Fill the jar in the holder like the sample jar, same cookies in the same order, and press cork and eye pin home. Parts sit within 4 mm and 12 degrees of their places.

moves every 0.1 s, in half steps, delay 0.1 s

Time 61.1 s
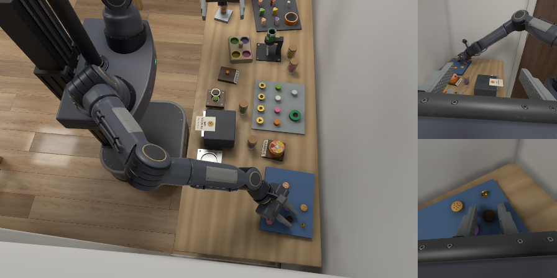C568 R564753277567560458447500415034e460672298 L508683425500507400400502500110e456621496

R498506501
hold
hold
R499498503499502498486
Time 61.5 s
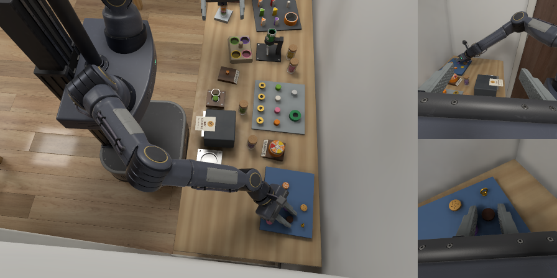C568 R564754277568560458447500415034e460673298 L508683425500507400400502500110e456621496

hold
R498498501500500500500
hold
hold
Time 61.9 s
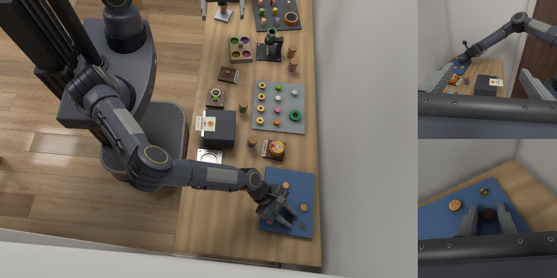C568 R564754277567560457446500416022e460673298 L508683425500507400400502500110e456621496

R499498503500500500496
hold
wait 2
R498484501
R496468501
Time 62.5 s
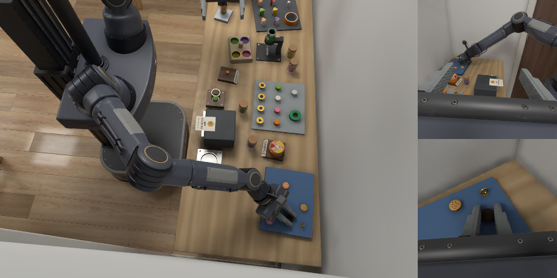C568 R565754277567560457446500416021e461673298 L508683425500507400400502500110e456621496

R496440508
R496422518
R491420546500498500500
R485432576500496500500
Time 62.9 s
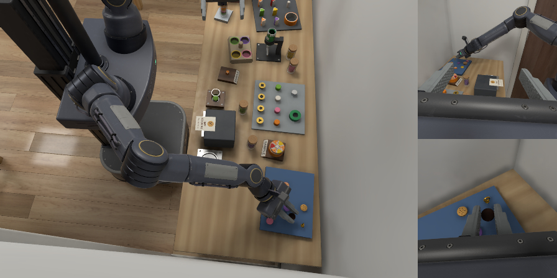C568 R564741280568560457447500416021e458661300 L508683425500507400400502500110e456621496

R481454601500492500500
R481474611500488500500e497474510
R482490613500486500500
R482496613500488500500
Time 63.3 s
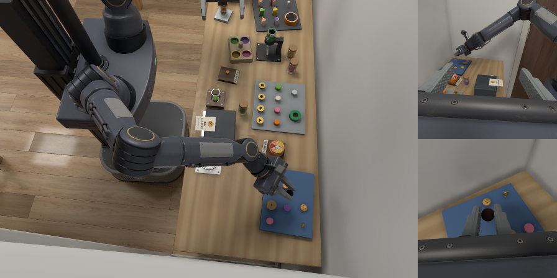C568 R561733301570560462452500412021e457654303 L508683425500507400400502500110e456621496

R480500614500490500500
R479500616500490500500
R477500613500490500500
R474498614500488500500
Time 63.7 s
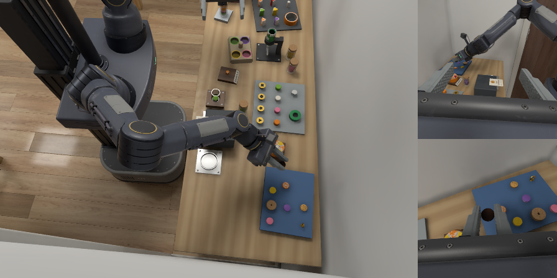C568 R557733321573560467458500409021e460653306 L508683425500507400400502500110e456621496

R470498611500488500500
R465498613500488500500
R460500611500488500500
R456500606500486500500
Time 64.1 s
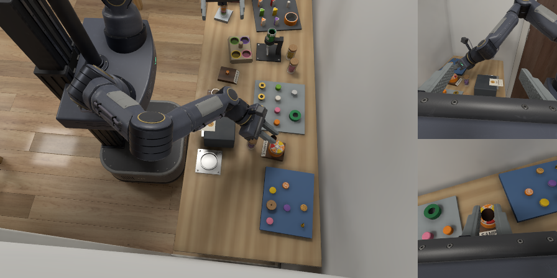C568 R550733348576560474467500406021e467653313 L508683425500507400400502500110e456621496

R449500604500488500500e530508529
R441498600501490502500e532510535
R433500595501492502500
R429498590500492500500
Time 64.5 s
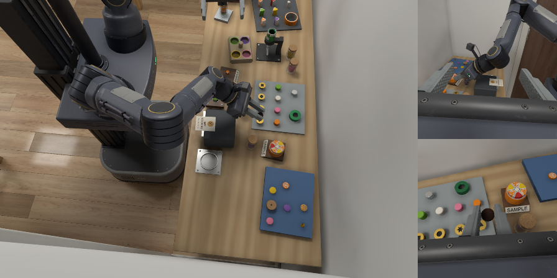C568 R539733369577560480475500403021e474654320 L508683425500507400400502500110e456621496

R419500581500492500500
R411500571500492500500
R404502563500492500500
R402506553500492500500
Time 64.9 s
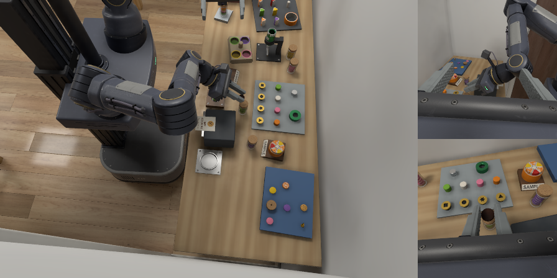C568 R524733384578560484480500402021e478655328 L508683425500507400400502500110e456621496

R410520544500492500500
R425534534500494500500
R454538521
R478532510
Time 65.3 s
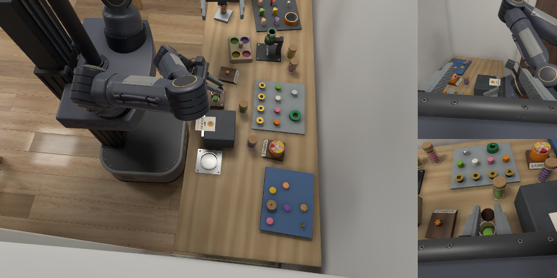C568 R505738394579560489486500401021e487662342 L508683425500507400400502500110e456621496

R492518503
R497506499
hold
hold
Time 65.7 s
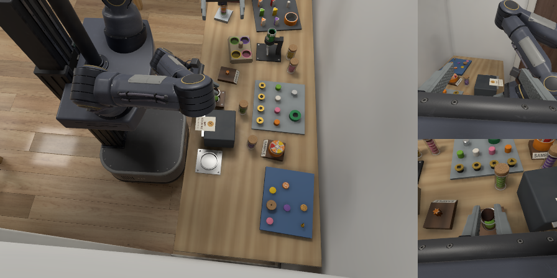C568 R504742395579560488486500401021e488665343 L508683425500507400400502500110e456621496

hold
hold
R499500498
R499500496
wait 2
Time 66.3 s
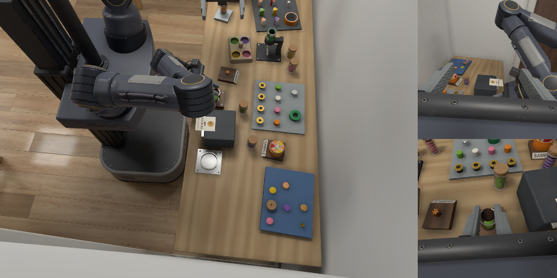C568 R504742394579560488486500401021e488665343 L508683425500507400400502500110e456621496

hold
R498502501
R498504501
R498506501
R497504499500500500512
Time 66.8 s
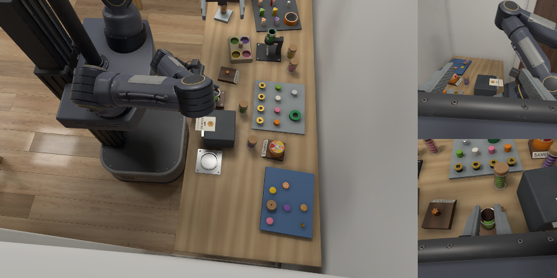C568 R504743394579560488486500401021e489665343 L508683425500507400400502500110e456621496

R497502499
hold
hold
hold
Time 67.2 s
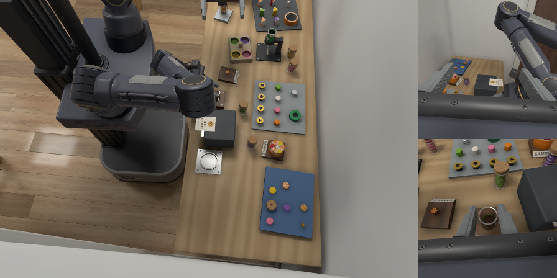C568 R504743394579560488486500401033e489666343 L508683425500507400400502500110e456621496

hold
R499486498
R503472497
R522458485500502500500
R547452470500506500500e463454445
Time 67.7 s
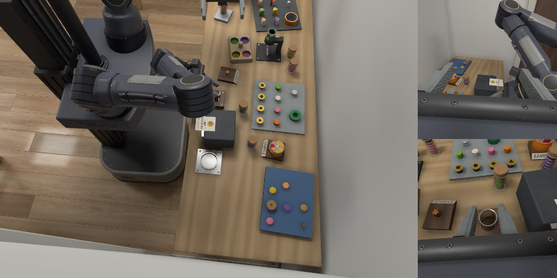C568 R505740394579560488486500401033e486661340 L508683425500507400400502500110e456621496

R574462452500514500500
R589480440502520499500
R592492430502522499500
R584496420500522500500
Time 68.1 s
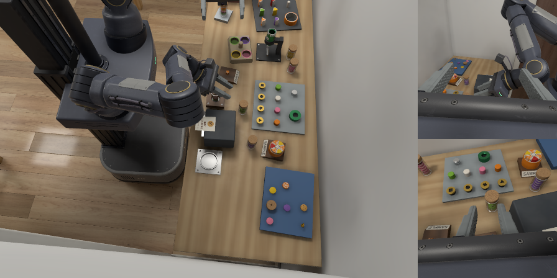C568 R521733384577561480475500403033e479655329 L508683425500507400400502500110e456621496

R572498412500520500500
R563498405500518500500
R553500395500520500500
R547498389500522500500e469502456
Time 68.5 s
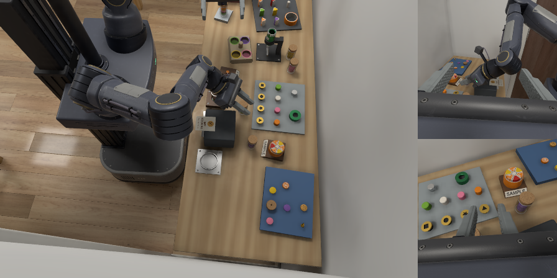C568 R536733365573561469461500408033e473654320 L508683425500507400400502500110e456621496

R535498387500526500500
R528498385502530499500
R520498386503532501500
R516498381501530502500
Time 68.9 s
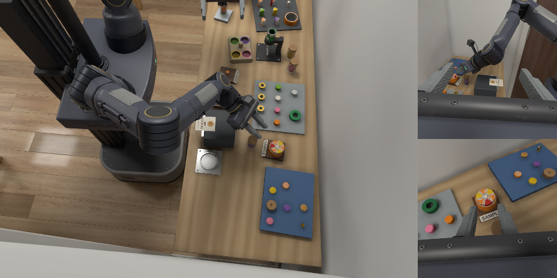C568 R544733341565562456444501417033e467654313 L508683425500507400400502500110e456621496

R511498383500528500500
R506498383500526500500
R503498380500526500500e477508472
R501498380500526500500e480512473
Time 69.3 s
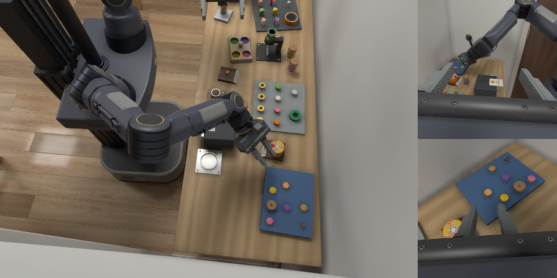C568 R546733316555562444428500430033e462654307 L508683425500507400400502500110e456621496

R500500385500526500500e486514480
R499502386500528500500e492516484
R498510390500528500500e499526485
R498522401500524500500
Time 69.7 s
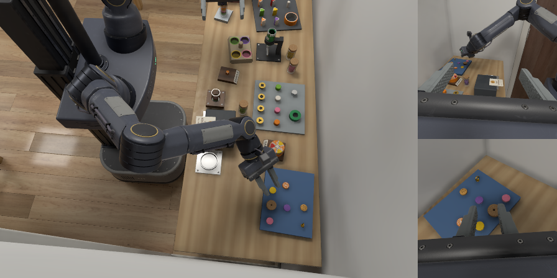C568 R546734295544563436418500443033e460656304 L508683425500507400400502500110e456621496

R498544424500514500500
R499560449
R498558471
R501538491
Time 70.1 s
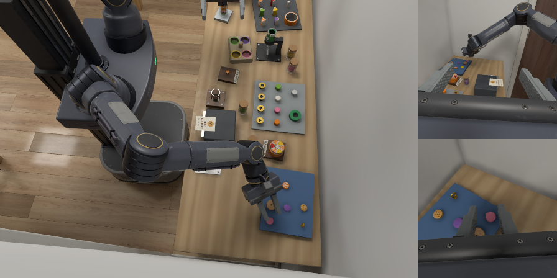C568 R546744277536563431411500454033e461666301 L508683425500507400400502500110e456621496

R498518501
hold
hold
hold
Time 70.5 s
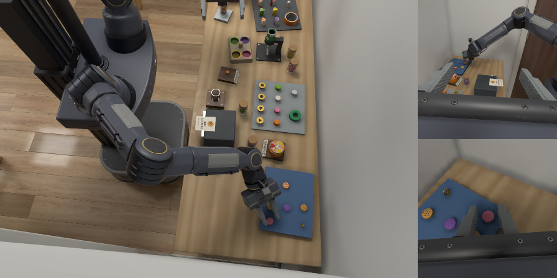C568 R546748276536563431412500453033e462667301 L508683425500507400400502500110e456621496

hold
hold
R499496503
R499496504
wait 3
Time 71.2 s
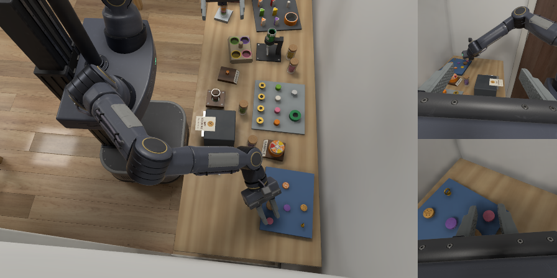C568 R547748277536563431412500453033e462667301 L508683425500507400400502500110e456621496

R499504498
R499510496
R501518496
R502524495
R501522497
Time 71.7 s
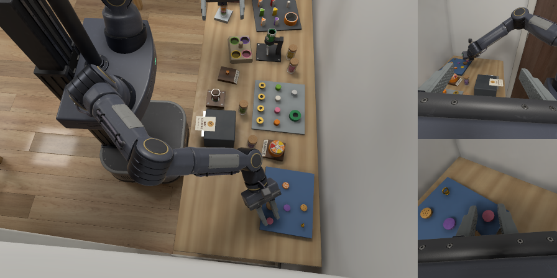C568 R547751276536563431411500453033e463670301 L508683425500507400400502500110e456621496

R499514498
hold
R498502501
hold
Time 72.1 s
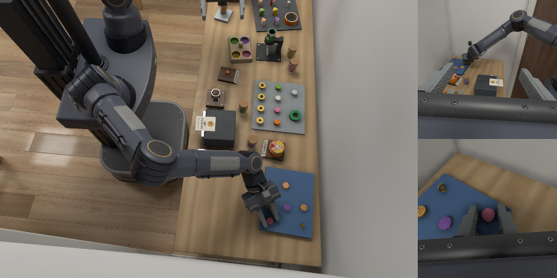C568 R547754275536563431412500453033e463672301 L508683425500507400400502500110e456621496

R498498501500500500486
hold
hold
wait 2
R498498501500500500496
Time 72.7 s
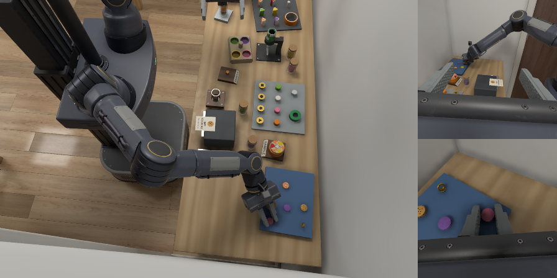C568 R547754275536563431412500453021e463672301 L508683425500507400400502500110e456621496

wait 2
R499486503
R497470503
R498442507
R497424514
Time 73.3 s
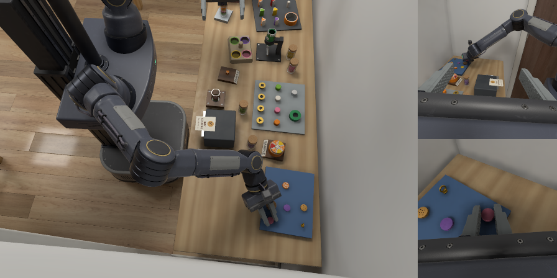C568 R547751276536563431412500453021e463670301 L508683425500507400400502500110e456621496

R498420541500498500500
R496432570500494500500
R496454589500484500500
R498472599500474500500e495474510
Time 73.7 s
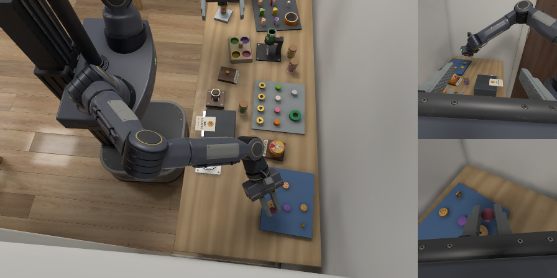C568 R547735286539563433413500450021e460657304 L508683425500507400400502500110e456621496

R498488605500472500500e502486510
R498496610500474500500e512492515
R497498614500476500500e520494520
R495498615500476500500e523496521
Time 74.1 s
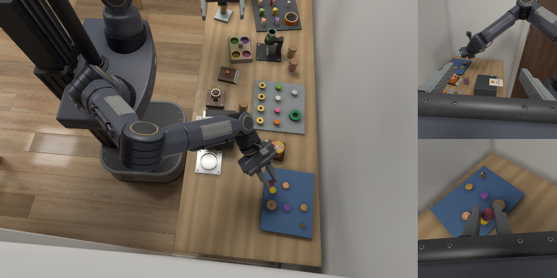C568 R547733305550563440423500436021e460655306 L508683425500507400400502500110e456621496

R493500613500476500500e523498523
R489500615500474500500e524500525
R486500614500474500500e524500525
R482498613500472500500e524500525
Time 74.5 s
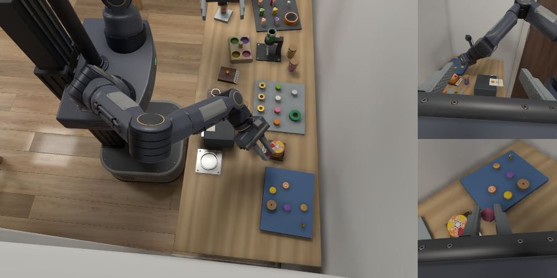C568 R545733332561563451437500422021e466654312 L508683425500507400400502500110e456621496

R476498615500470500500e524500525
R470498611500470500500
R463500609501472502500
R457500603501478502500
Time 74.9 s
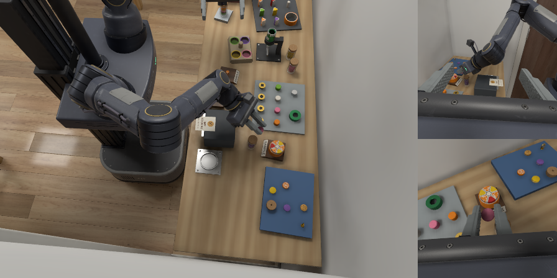C568 R541733353569563463453500412021e470653316 L508683425500507400400502500110e456621496

R447498600500482500500
R440498592502482499500
R429500586502482499500
R421500580500482500500e527510539
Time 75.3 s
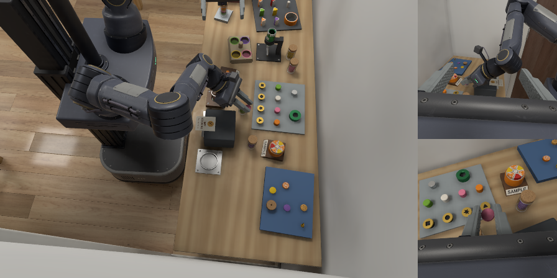C568 R529733376574563476468500405021e477653326 L508683425500507400400502500110e456621496

R412502573500480500500
R411508560500478500500
R420520549500482500500
R435534539500490500500
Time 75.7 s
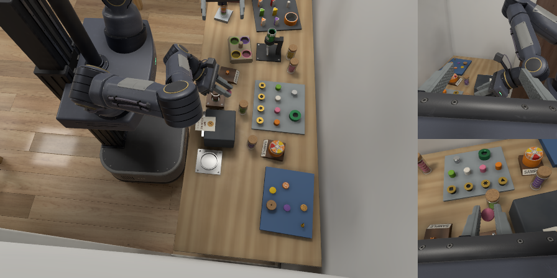C568 R513734389576563485481500402021e481655333 L508683425500507400400502500110e456621496

R460538523
R482530509
R494518500
hold
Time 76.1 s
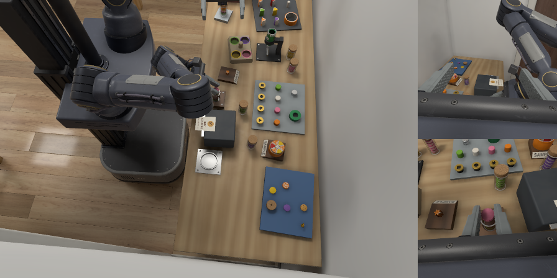C568 R504741394577563489485500401021e487663342 L508683425500507400400502500110e456621496

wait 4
R499500498
hold
hold
hold
R497502499
R497504499
